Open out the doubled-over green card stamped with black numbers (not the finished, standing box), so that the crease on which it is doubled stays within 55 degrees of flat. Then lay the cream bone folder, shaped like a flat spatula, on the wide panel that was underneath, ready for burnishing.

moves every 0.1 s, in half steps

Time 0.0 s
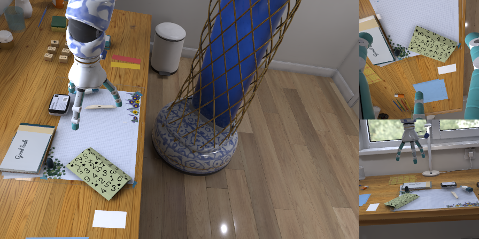C546 R466653398500600500573500431142t500418647i571541647m429541647e487578461

R503498503
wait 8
R503498500499500501500t500501500i499500500m501500500
R500500492494504506500t500512500i490494500m510494500
R499502484489506508500e493522516
R496506476483510511500t500510499i491495499m509495499
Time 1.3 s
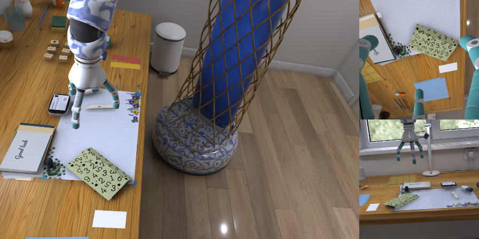C546 R465653397498600498572500430128t500428647i562536647m438536647e486580462

R496508470480510514500t500507499i491495499m509495499
R496510467477512514500t500506500i490495500m510495500
R497516466477512514500t500505500i490494500m510494500
R496522467479512513500t500506500i489494500m511494500
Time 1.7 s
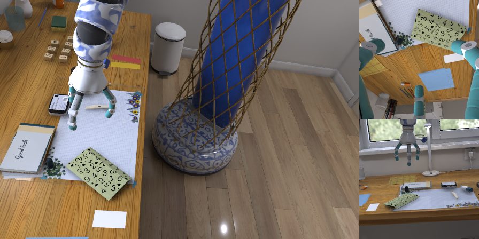C546 R464655391490599487567497426105t500436647i551530647m449530647e487588465

R496522465476512513500t500507500i490494500m510494500
R497524463476514513500t500508500i490494499m510494499
R496532465476514513500t500509500i490494495m510494495
R496534462477514511500t500509500i496497499m504497499
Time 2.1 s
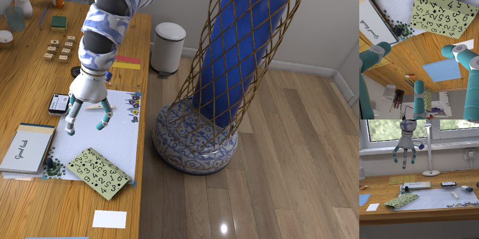C546 R463660385483596476562492422079t500446646i538522645m462522645e490598467

R495538460477514511500t500509500i496498497m504498497
R495544460476512510500t500511495i498499498m502499498
R496548459477512508500t500505499i490494496m510494496
R496550462479512507500t500501499i500500499m500500499
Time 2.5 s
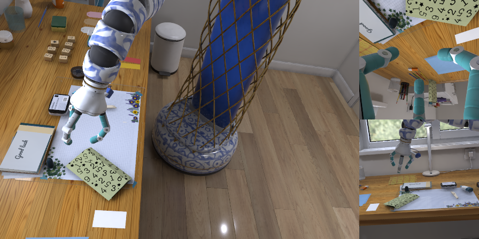C546 R462666379476591466557485419062t500458644i533519642m467519642e493607467

R496554462480512506500t500502498
R497558466483510506500
R497560466484510504500
R496560470487510504500
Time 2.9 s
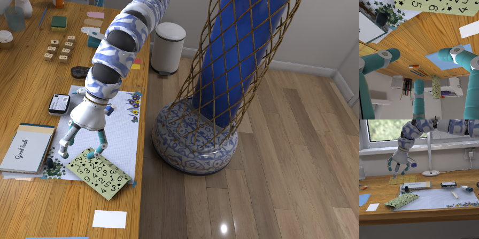C546 R461675372471587460552479417063t500460642i534520641m466520641e496615466

R497558472486508503500
R499560476489508503500
R499562479490506501500
R497562483494506500500
